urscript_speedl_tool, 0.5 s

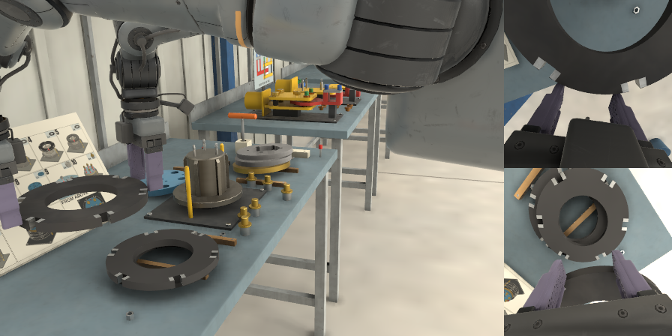R -213 307 873, -3 100 -2, 60 0 -80, 64. L -410 305 724, 3 100 2, 60 0 -80, 64. Base. Camera 523, -1 32 95, 100 3 0

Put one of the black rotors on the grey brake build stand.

speedl(in_tool([0.000, 0.000, 0.000, 0.00, 0.00, 0.00]), a=5) # right
rq_move(81) # right
speedl(in_tool([0.000, 0.000, 0.000, 0.00, 0.00, 0.00]), a=5) # left
rq_move(81) # left
set_base([0.048, -0.162, 0.017])
